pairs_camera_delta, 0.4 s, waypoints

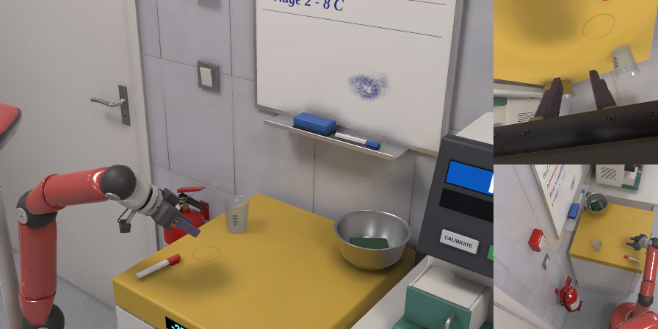R -134 148 1568, 65 49 59, -46 -37 81, 40. Camera 1809, -2 -90 -43

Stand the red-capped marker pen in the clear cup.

position x=-117 y=+50 z=-4 rotation rx=-9.7 ry=-17.5 rz=+8.2
